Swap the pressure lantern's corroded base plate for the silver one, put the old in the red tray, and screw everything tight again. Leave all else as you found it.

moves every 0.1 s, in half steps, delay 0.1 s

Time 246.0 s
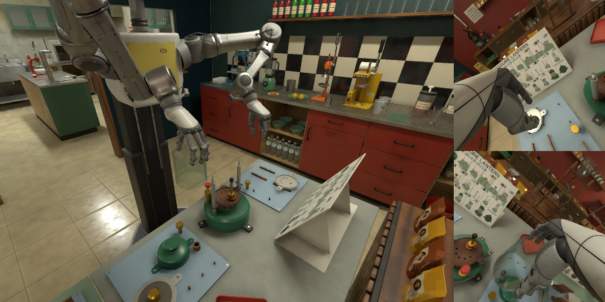C529 R470584399494600497574503433097t510498635i529609633m506613632r477605630e417462379 L534599467499600500426500567016t515472634i517427635m507453580r489457572e553504553

R459538431e422566434 L445498426
R454546427e410576436 L441498420
R447548432e398586440 L438500419
R442550438e387592448 L438500419
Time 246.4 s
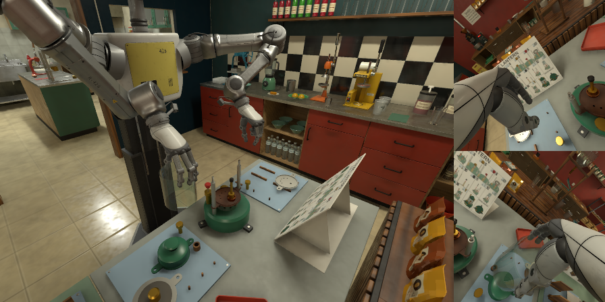C529 R460595382494600498574503433097t510498635i529609633m506613632r477605630e395481362 L522599448500600500426499567016t515472634i517427635m507453580r489457572e554508526

R437552445e385592462 L441506424
R432554451e385586475 L458536446
R430554458e390582489 L478566471
R429552467e394576501 L492574493
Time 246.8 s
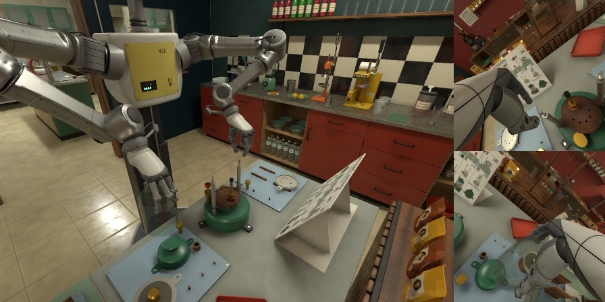C529 R448606371494600498574503433097t510498635i529609633m506613632r477605630e376495356 L513605436500600501426499567016t515472634i517427635m507453580r489457572e551512510

R426552473e398566508 L500568503
R422552477e411552516 L502550506
R422554477499500498500e437534516 L499530506
R429562479 L499514506
